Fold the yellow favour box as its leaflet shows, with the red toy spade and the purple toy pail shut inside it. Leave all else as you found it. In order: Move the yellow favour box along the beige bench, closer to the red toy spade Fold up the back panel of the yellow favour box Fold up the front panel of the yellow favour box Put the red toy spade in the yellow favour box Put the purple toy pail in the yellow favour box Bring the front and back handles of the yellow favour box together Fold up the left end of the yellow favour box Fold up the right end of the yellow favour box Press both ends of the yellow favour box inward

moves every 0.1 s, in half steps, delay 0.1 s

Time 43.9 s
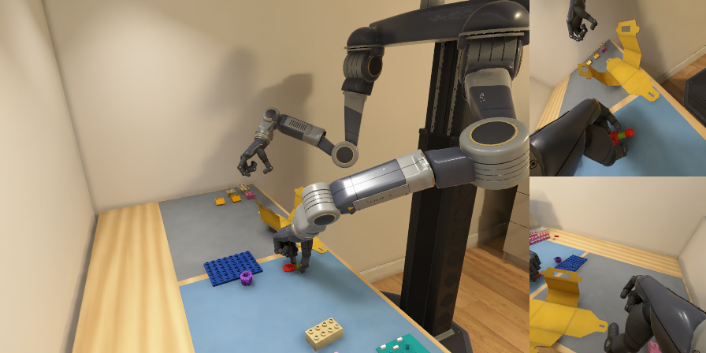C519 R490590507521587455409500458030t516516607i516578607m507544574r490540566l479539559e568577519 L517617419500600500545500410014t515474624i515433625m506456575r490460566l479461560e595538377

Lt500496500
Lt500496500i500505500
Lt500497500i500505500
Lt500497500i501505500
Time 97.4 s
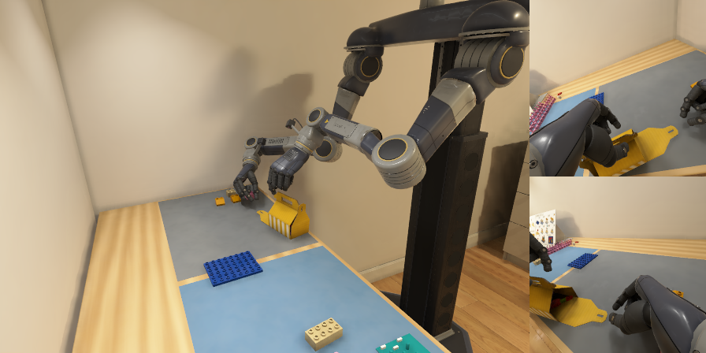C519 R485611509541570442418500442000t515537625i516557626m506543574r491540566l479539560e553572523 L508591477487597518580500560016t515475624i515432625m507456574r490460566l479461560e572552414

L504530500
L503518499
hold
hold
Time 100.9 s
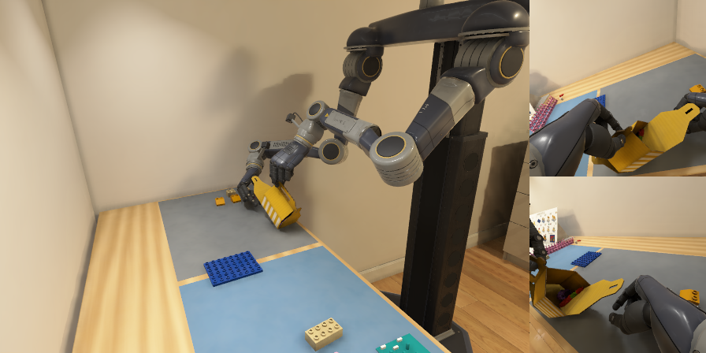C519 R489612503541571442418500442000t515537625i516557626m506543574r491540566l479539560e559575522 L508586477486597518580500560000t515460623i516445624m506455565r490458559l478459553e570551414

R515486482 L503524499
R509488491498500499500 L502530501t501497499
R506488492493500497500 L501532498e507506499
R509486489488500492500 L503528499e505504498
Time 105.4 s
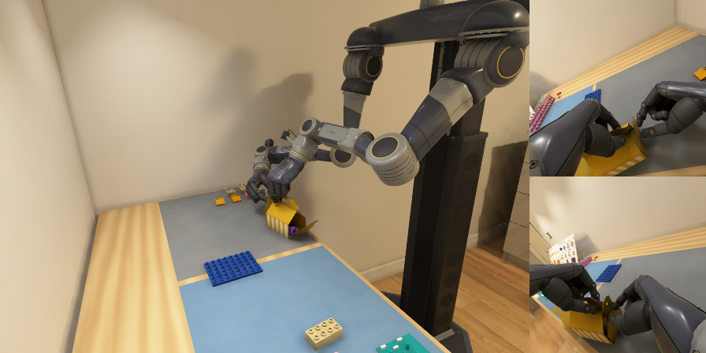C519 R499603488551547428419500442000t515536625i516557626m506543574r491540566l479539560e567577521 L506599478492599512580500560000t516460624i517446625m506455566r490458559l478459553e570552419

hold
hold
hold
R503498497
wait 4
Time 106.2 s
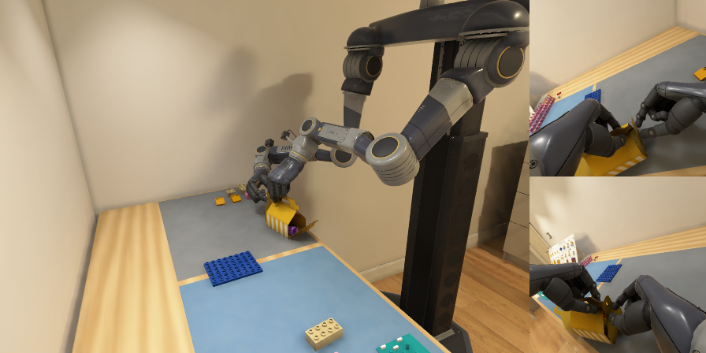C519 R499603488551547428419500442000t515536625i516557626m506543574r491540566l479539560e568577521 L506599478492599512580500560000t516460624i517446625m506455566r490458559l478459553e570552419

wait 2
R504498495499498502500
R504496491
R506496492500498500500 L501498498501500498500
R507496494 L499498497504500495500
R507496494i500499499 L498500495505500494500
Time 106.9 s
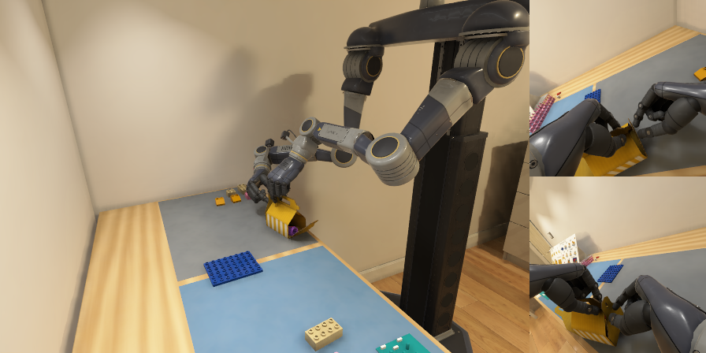C519 R500603486552547429419499441000t515536625i516558626m506543574r491540566l479539560e568577521 L506599478492599512580499560000t516460624i517446625m506455566r490458559l478459553e570552419

R505498494 L497500497506500492500t502495498i500504498
L497500497506500492500
L499500497503500497500e495494496
R505498498t500501500i500498500 L504500502497500507500
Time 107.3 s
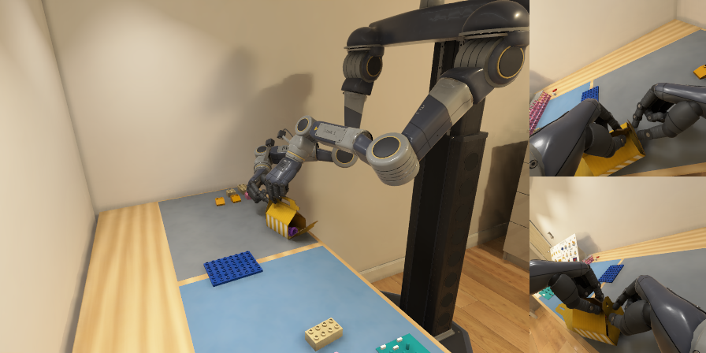C519 R500602486552547429419500441000t515536625i516558625m506543574r491540566l479539560e568577521 L506599477498599516580492560000t516461624i516446625m506455566r490458559l478459553e570552418

L508498506491500516500
L510498507488500517500
L508496506492500512500
Ri500499499 L504498502499500502500
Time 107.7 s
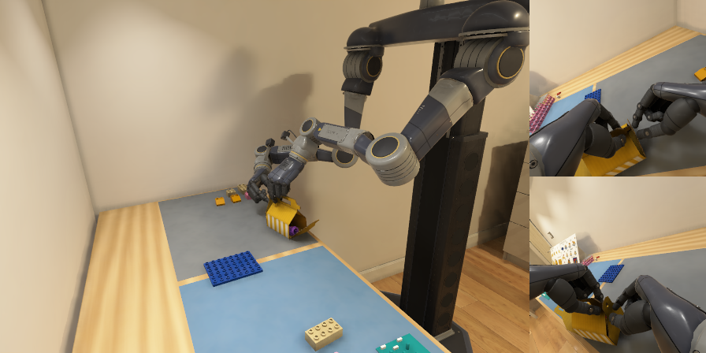C519 R500602486552547429419500441000t515537625i516557626m506543574r491540566l479539560e569577521 L506599477490599511580501560000t516460624i516446625m506455566r490458559l478459553e570552418

L499500497505500494500
R500500500 L497500497505500494500
R498500504
hold
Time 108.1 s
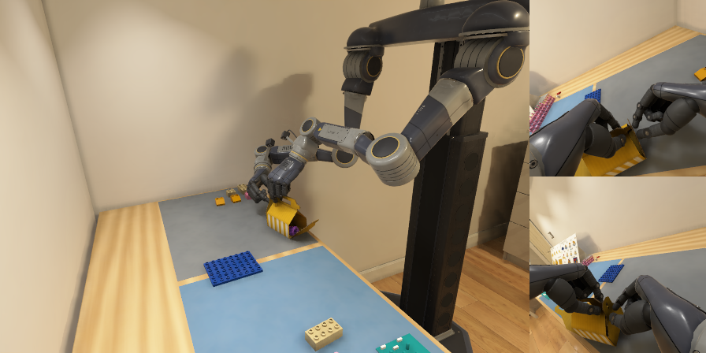C519 R500602486552547429419500441000t515537625i516556625m506543574r491540566l479539560e568577521 L506599477492599512580499560000t516460624i516446625m506455566r490458559l478459553e570552418

Ri500501501
hold
hold
hold
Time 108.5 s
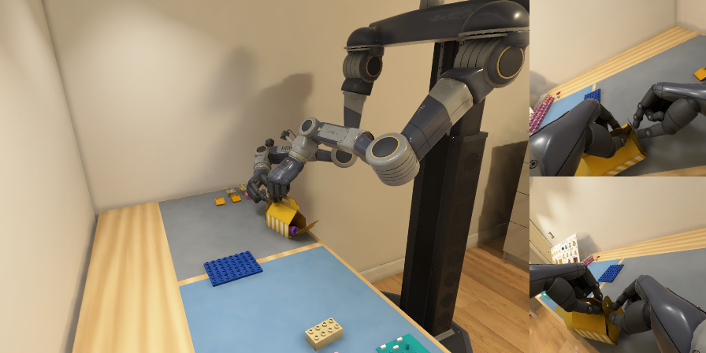C519 R500602486552547429419500441000t515537625i516557626m506543574r491540566l479539560e568577521 L506599478492599513580499560000t517460624i516446625m506455566r490458559l478459553e570552418

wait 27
R502500501 L503502499
R501500503 L503504499501500498500t500496499
L501504498502500495500
L499504497505500494500
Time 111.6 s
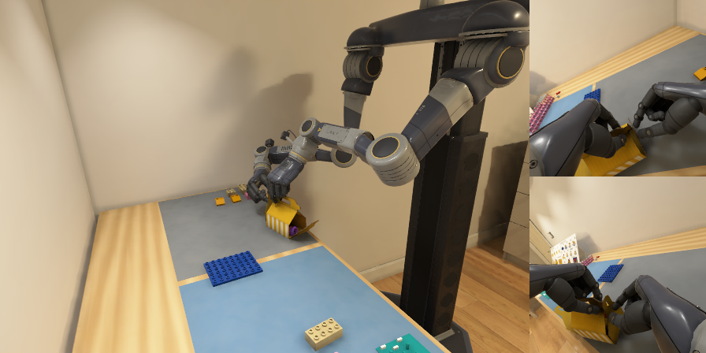C519 R500603487552547429419500441000t515537625i516557626m506543574r491540566l479539560e568577521 L506599478492599513580498560000t517460624i516446625m506455566r490458559l478459553e570552418

R503498497 L497502497505500494500
R505498494 L498500495506500492500
R505498494 L497500497506500492500
R504498495 L497500497505500494500
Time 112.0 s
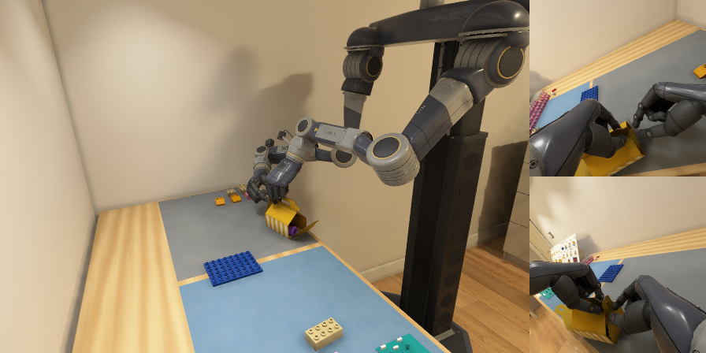C519 R500603486552547429419500441000t515537625i516557626m506543574r491540566l479539560e568577521 L506600477498599517580491560000t516461624i516446625m506455566r490458559l478459553e570552418

L497500497505500494500
L497500497505500494500
L497500497505500494500
Rt500499500i500500499 L497500497506500492500
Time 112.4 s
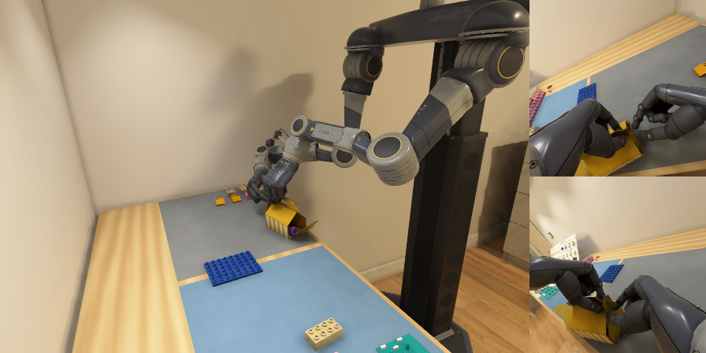C519 R500602486552547429419499441000t515537624i516557626m506543574r491540566l479539560e568577521 L505600477503598520579485559000t516462624i517447624m506455566r490458559l478459553e570552418

L497500497505500494500
R505498498i500499499 L499500497503500497500
L504498502499500502500
Ri500499500 L506498505495500506500e498496499
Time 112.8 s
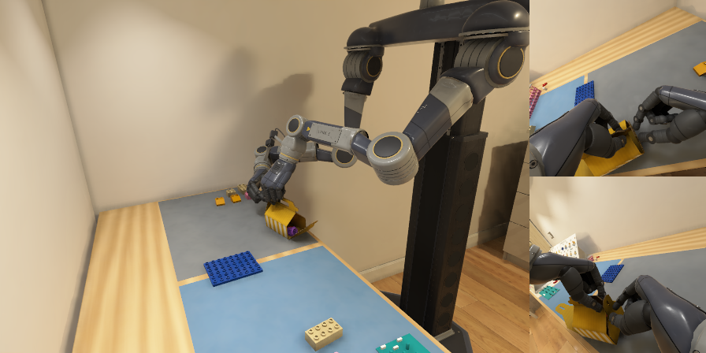C519 R500602486552547429419500441000t515537624i516557625m506543574r491540566l479539560e568577521 L504600476508597524578479559000t516462624i517447624m506455566r490458559l478459553e570551417

L506500505494500508500t502493498e498496499
R503498497 L505500502496500509500
R504498495 L505500502498500505500
R505498494
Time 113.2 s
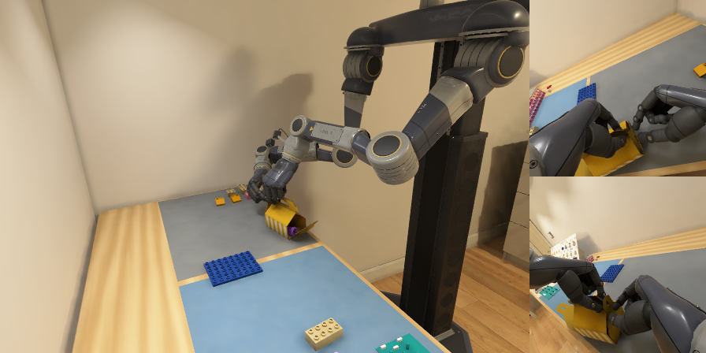C519 R500602486552547429419500441000t515536624i516556625m506543574r491540566l479539560e569577521 L505600477503598520579485559000t516461624i517447624m506455566r490458559l478459553e570551417

hold
R503498497t501501500i500501501
R502498501
R498500504
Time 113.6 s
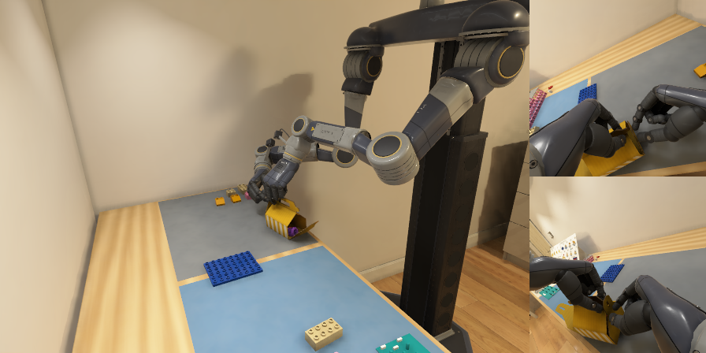C519 R501602485552547429419500441000t515536624i516556625m506543574r491540566l479539560e569577521 L505600477502598519579487559000t516461624i516446625m506455566r490458559l478459553e570551417

R498500504
hold
hold
hold
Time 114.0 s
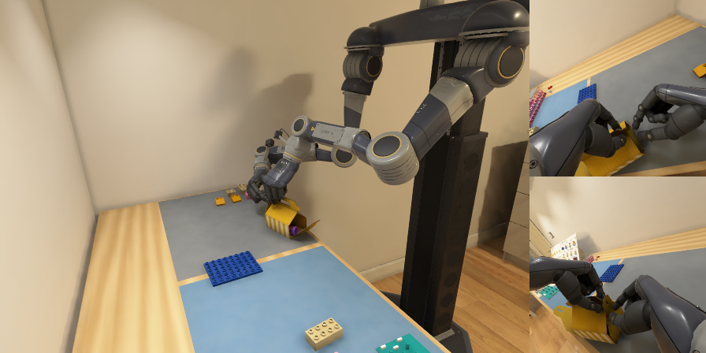C519 R500602486552547429419500441000t515537624i516557626m506543574r491540566l479539560e568577521 L505600477502598520579487559000t516461624i516446624m506455566r490458559l478459553e570551417

R503498499 L503500499499500502500
R503498497
Rt500499500 L504500500497500501500
R503498497 L504500502497500503500
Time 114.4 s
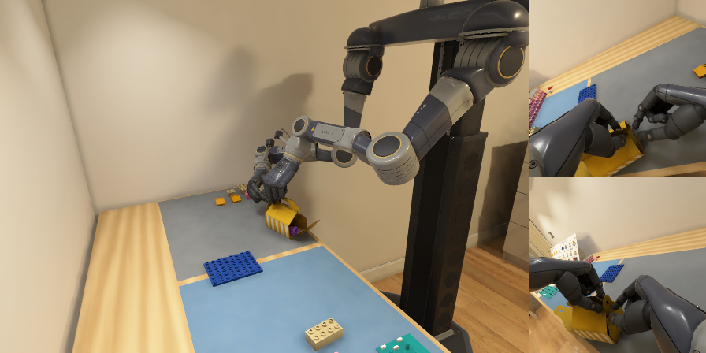C519 R500602486552547429419500441000t515537624i516557626m506543574r491540566l479539560e568577521 L505600477501598519579488559000t516461624i516446624m506455566r490458559l478459553e570551417

R503498497 L504500502498500505500
L504500502498500504500
L504500502498500504500
Ri500500499 L504498502498500505500
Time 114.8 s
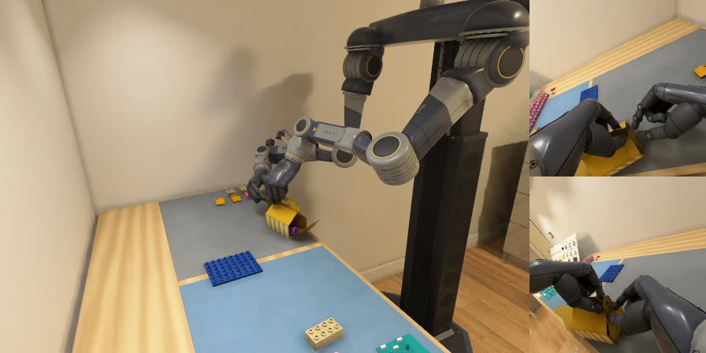C519 R500602486552547429419500441000t515537624i516557626m506543574r491540566l479539560e568577521 L506600477499599517580491560000t516460624i516446625m506455566r490458559l478459553e570551418

L505498502
L505500502497500503500
L504500502496500505500
Ri500500501
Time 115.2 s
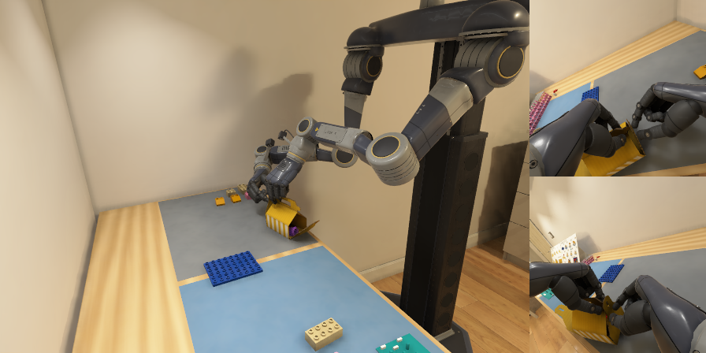C519 R500602486552547429419500441000t514536624i516557625m506543574r491540566l479539560e568577521 L506600477496599514580495560000t516460624i516446625m506455566r490458559l478459553e570552418

Rt502501500 L503500499502500501500
L501500498503500497500
R503498497i500501500 L499500497504500495500
L499500497502500495500
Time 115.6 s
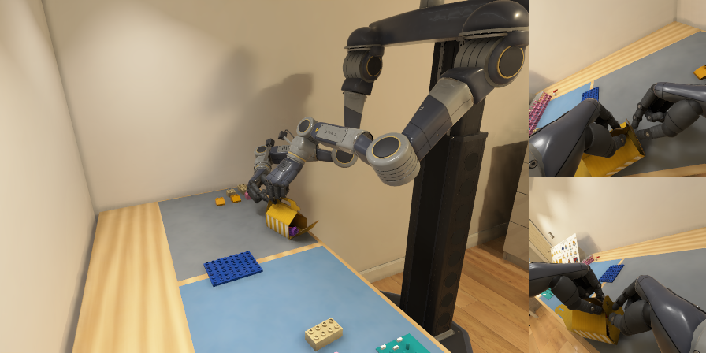C519 R500602486552547429419500441000t515537624i516556626m506543574r491540566l479539560e568577521 L506600477496599516580494560000t516460624i516446625m506455566r490458559l478459553e570552418

R504498495
R505498494
hold
Ri499501500
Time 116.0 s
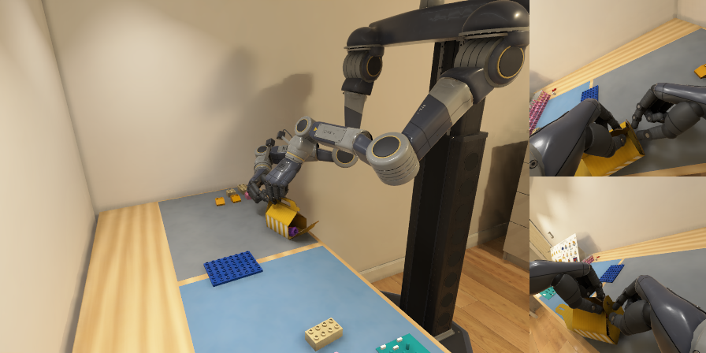C519 R501602485552547429419500441000t515537624i516557625m506543574r491540566l479539560e569577521 L506600477498599516580492560000t516460624i516446625m506455566r490458559l478459553e570552418

R502500501
R500500504
hold
Ri500499500
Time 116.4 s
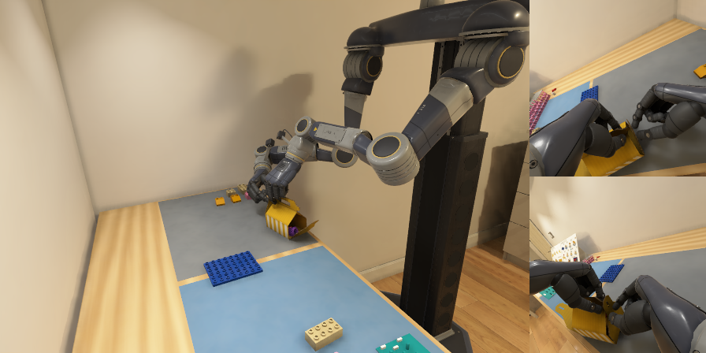C519 R500602486552547429419500441000t516537624i516557625m506543574r491540566l479539560e568577521 L506600477498599516580492560000t516460624i516446625m506455566r490458559l478459553e570552418

Rt499500500
hold
R500500500
R498500504
R498500505
R498500505
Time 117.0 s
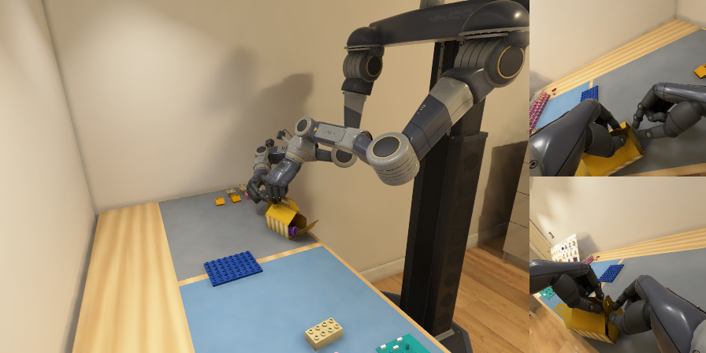C519 R500603486552547429419500441000t515537624i516556625m506543574r491540566l479539560e568577521 L506600477498599516580492560000t516460624i516446625m506455566r490458559l478459553e570552418

R498502505
hold
hold
hold
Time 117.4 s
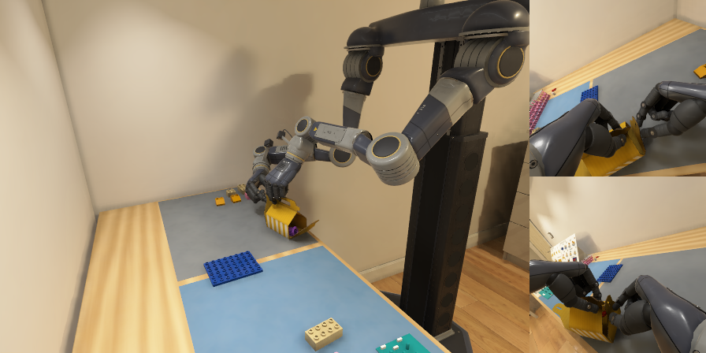C519 R499603487552547429419500441000t515537624i516556625m506543574r491540566l479539560e566576521 L506600477498599516580492560000t516460624i516446625m506455566r490458559l478459553e570552418

R506496496
R509496491
R509496491
hold
R503498497
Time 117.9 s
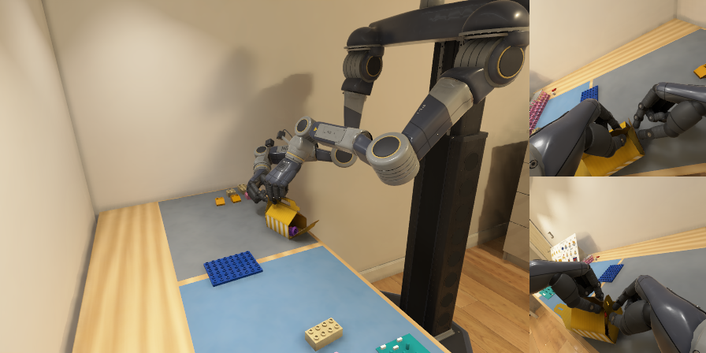C519 R500603486552547429419500441000t515537624i516556625m506543574r491540566l479539560e568577521 L506600477498599516580492560000t516460624i516446625m506455566r490458559l478459553e570552418

R504498495
R506498496
R506498496
R504498495
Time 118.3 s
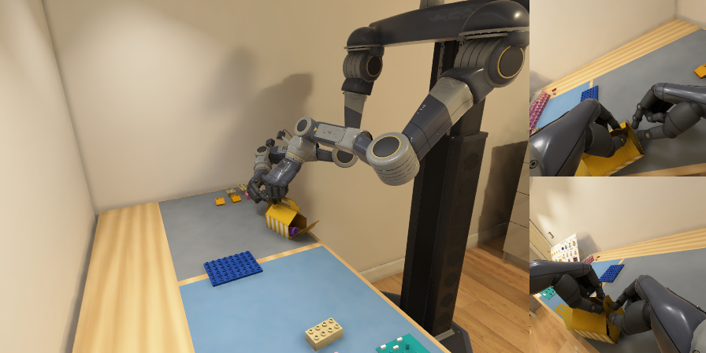C519 R501602486552547429419500441000t514537624i516557626m506543574r491540566l479539560e569577521 L506600477498599516580492560000t516460624i516446625m506455566r490458559l478459553e570552418

Rt501499500
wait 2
R503498499i500501500
R501500503
L503500503498500504500
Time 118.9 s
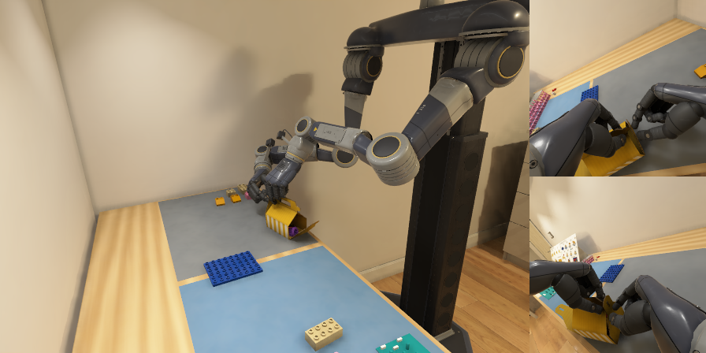C519 R501602486552547429419500441000t515537624i516557625m506543574r491540566l479539560e569577521 L506600477498599516580492560000t516460624i516446625m506455566r490458559l478459553e570552418

L504500502498500505500
R503498499 L505500502498500505500
R503498497 L504500502496500505500
L504500502496500505500
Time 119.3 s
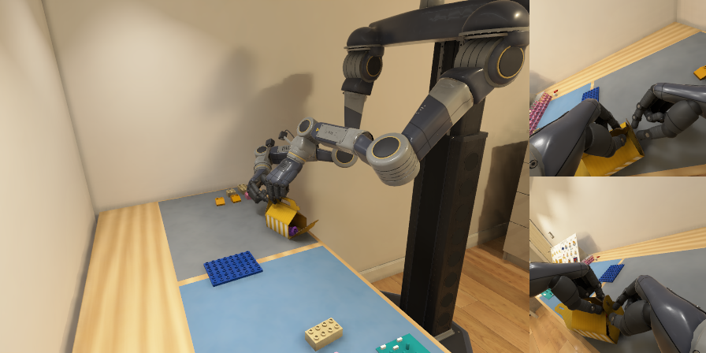C519 R501602486552547429419500441000t515537624i516557625m506543574r491540566l479539560e568577521 L506600477495599514580496560000t516460624i516446625m506455566r490458559l478459553e570552418

L504500500
R503498497 L503500499
L501500498501500498500
R503498497
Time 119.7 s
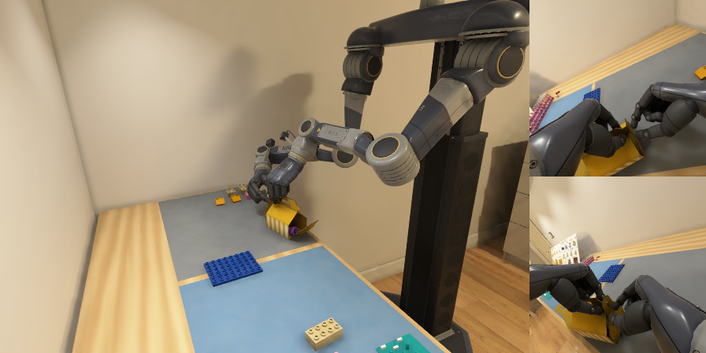C519 R501602485552547429419500441000t515536624i516557625m506543574r491540566l479539560e569577521 L506600477493599513580498560000t516460624i516446625m506455566r490458559l478459553e570552419

R503498497
hold
Rt500501500i500499500
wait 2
R503498497 L502498501
R504498495
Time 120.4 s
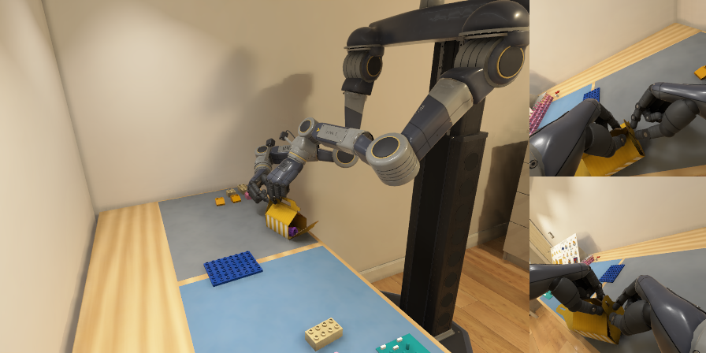C519 R501602485552547429419500441000t515537624i516557626m506543574r491540566l479539560e569577521 L506600477494599513580497560000t516460624i516446625m506455566r490458559l478459553e570552418

R506498496
R506498496t501500500 L503498499
R507498494
L502498501
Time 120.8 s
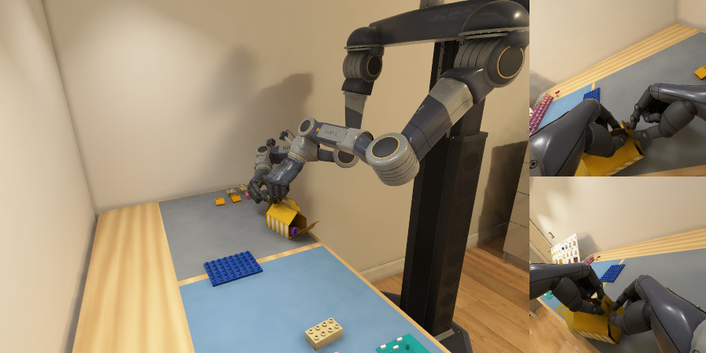C519 R501602485552547429419500441000t515537624i516557626m506543574r491540566l479539560e570577521 L506599477494599513580497560000t516460624i516446625m506455566r490458559l478459553e570552418

R504498495
R505498494
hold
R503498499t501499501 L502500501502500501500
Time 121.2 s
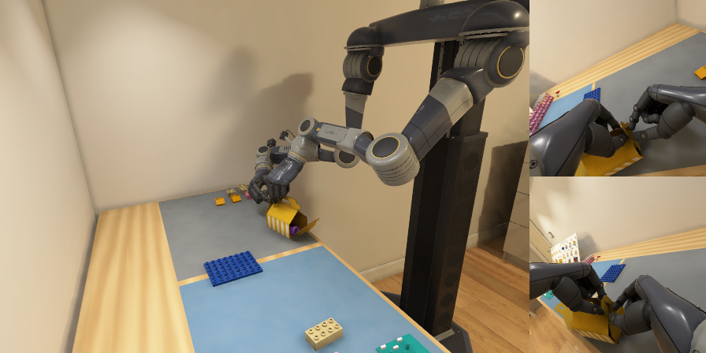C519 R502602484552547429419500441000t515537624i516557626m506543574r491540566l479539560e570577522 L506599477494599513580497560000t516460624i516446625m506455566r490458559l478459553e570552418

R498498505
R492500512
Rt501500500i500501500
R500500504
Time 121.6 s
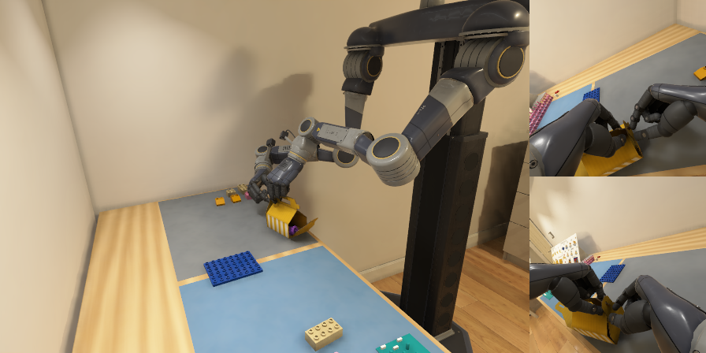C519 R501602485552547429419499441000t515536625i516556625m506543574r491540566l479539560e569577521 L506599477494599514580497560000t516460624i516446625m506455566r490458559l478459553e570552418

Rt500501499
hold
hold
L503500497502500501500
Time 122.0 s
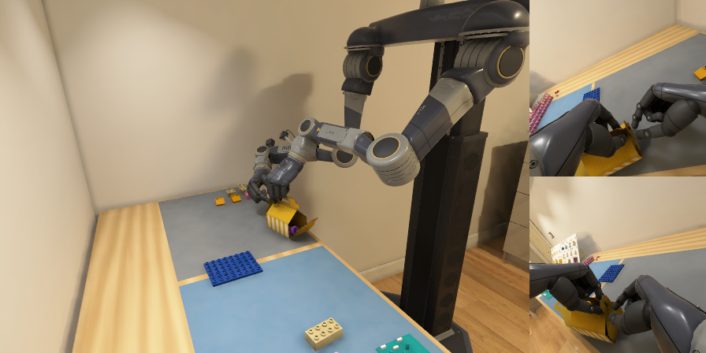C519 R501602486552547429419500441000t516537624i516557625m506543574r491540566l479539560e568577521 L506599477494599514580497560000t516460624i516446625m506455566r490458559l478459553e570552418

L504500495504500502500
L504502495505500502500
L504502495505500504500t501496499i500503499
Lt500499500i500501500
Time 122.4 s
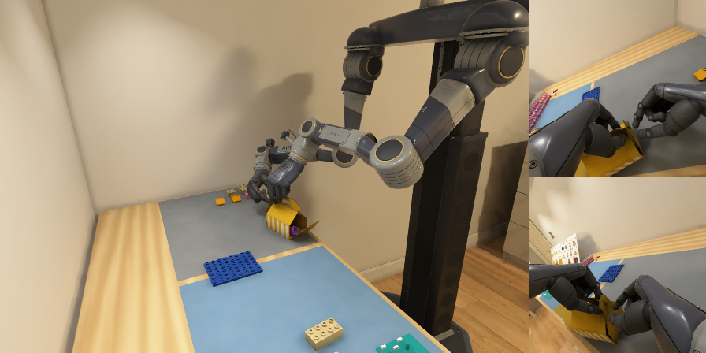C519 R500602486552547429419500441000t516537624i516557625m506543574r491540566l479539560e568577521 L506600477492598517580496560000t517460624i516446625m506455566r490458559l478459553e572553417

Lt500501500i500499500
Lt500502500i500498500
Lt500503500i500496500
Lt499504500i499495500
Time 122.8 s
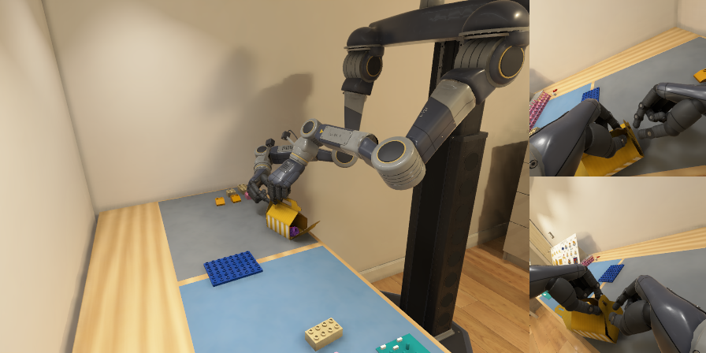C519 R500602486552547429419500441000t516537624i516557625m506543574r491540566l479539560e568577521 L507600477491598517580497560000t517462624i516445625m506455566r490458559l478459553e572554416

Lt499514500i499486500m500500502r500500502l500500502
Lt499514500i499485500
Lt499510500i499491500m500502506r500503504l501502503
Lt499503500i499498501m500502506r500502504l501502503
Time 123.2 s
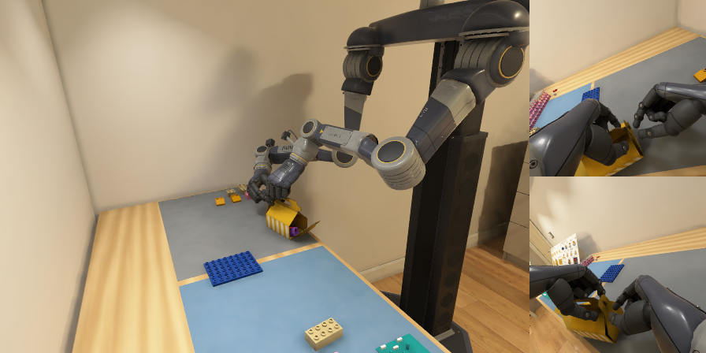C519 R500602486552547429419500441000t516537624i516557625m506543574r491540566l479539560e568577521 L507600477491598517580497560017t516475624i515430625m506455567r490458560l478459555e572554416

Lm500501507r500501504l501501504
Lm500500506r500500502
L503498499502500501500i500501500m500499507r500500502l500500502
L504474495503500503500m499499507e496492489
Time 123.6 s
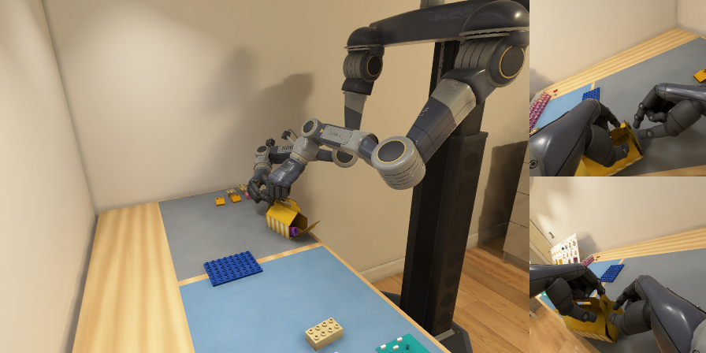C519 R501602486552547429419500441000t516537624i516557625m506543574r491540566l479539560e568577521 L507599477491598517580497560017t515476624i515430626m507458572r490460565l479461559e572554416

L507448490504498506500t500496500i500506500m499498504e496488480
L516440479508498510500t500488500i501513500m500499499e511496466
L527452464512500512500m500499497
L542468442517502516500t500496500
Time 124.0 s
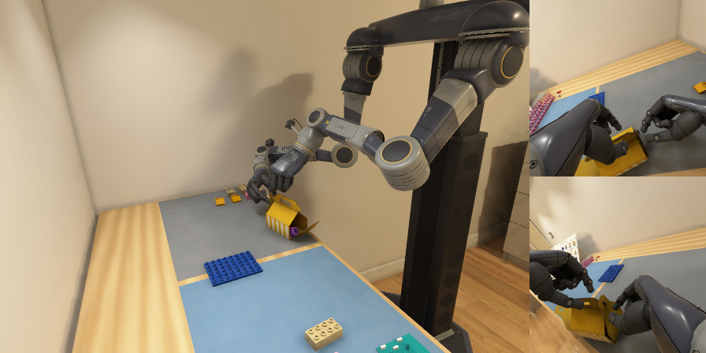C519 R500602486552547429419500441000t516537624i516557625m506543574r491540566l479539560e568577521 L509589473485597521580499560007t515469624i515438626m506457576r490460566l479461559e573552412

L553482427522502519500t500496500e609540420
L556492427525502518500t500498499i501504498m500500499e629536425
L551496431523502517500t500498500i500500499m500501500e625510425
R503500499 L549504432523502517500t500499500i500499500m500501500e614474414
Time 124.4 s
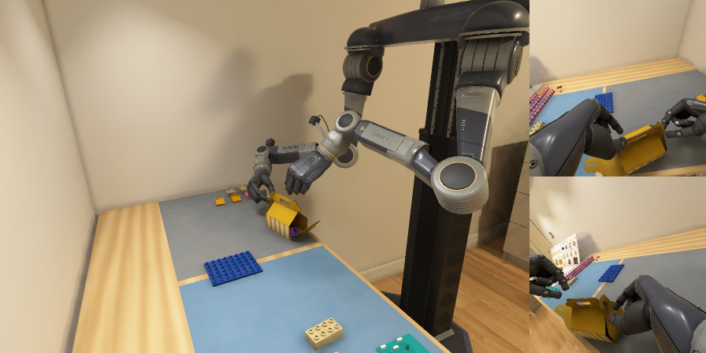C519 R501602486552547429419500441000t516537624i516557625m506543574r491540566l479539560e568577521 L519585459473589537581500559000t515464624i516445625m506456574r490460566l479461559e595560396

R502500496 L551516427523502517500m500500501e614444405
R503500493 L555528424526500516500e624434421
R505498494 L555538424526500514500e639450456
R507498494500502500500 L550548435526500516500e639478495
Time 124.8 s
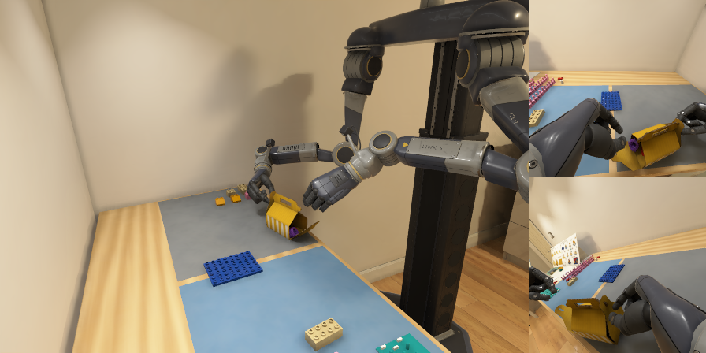C519 R501602485552547429419500441000t516537624i516557625m506543574r491540566l479539560e569577521 L529589444462576553581500559000t515464624i516443625m506456575r490460566l479461559e621550378

R504498495 L539554454524500515500e614506526
R503500497 L523556478518502513500m500500499
L502552501514500508500
R500500500 L486540520508500506500
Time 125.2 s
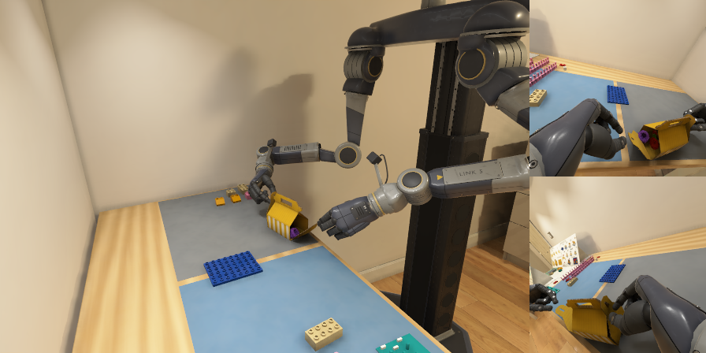C519 R502602483551547428419500442000t516537624i516557625m506543574r491540566l479539560e570578522 L536600436454562563581500559000t515464624i516443625m506456574r490460566l479461559e647551382

L479526532
R502498501 L476514538504500502500
L476502538508500506500
L477496536511500509500
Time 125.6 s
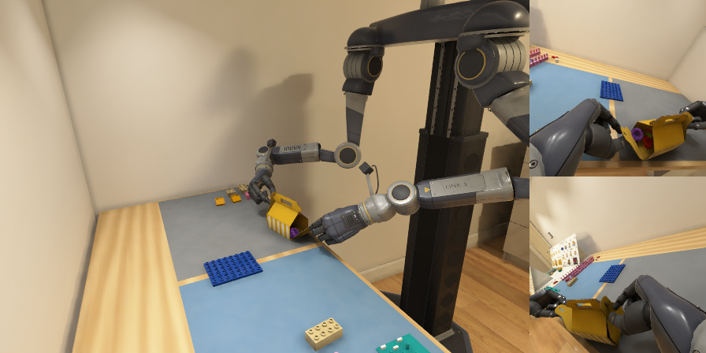C519 R501602483551547428419500442000t516537624i516557625m506543574r491540566l479539560e570578522 L530605443453558567581499558000t515464624i516443625m506456574r490460566l479461559e646560391

L480492530512500508500
L484492526510500507500
L490496517506500505500
L494498513505500504500
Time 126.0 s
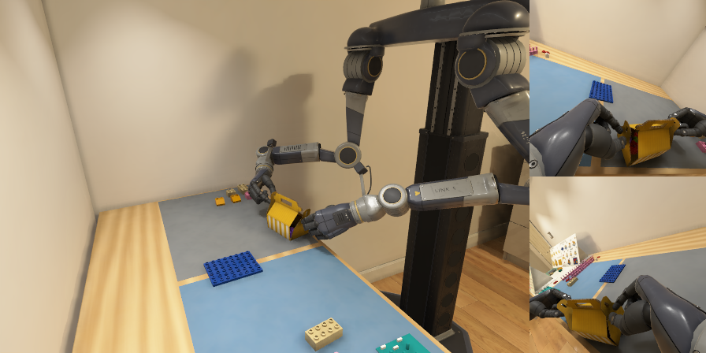C519 R502602483551547428419500442000t516537624i516557625m506543574r491540566l479539560e571578522 L526603450449549571581500558000t515464624i516443625m506456574r490460566l479461559e644566398

L495498511
L496498509504500502500
L498498504
hold
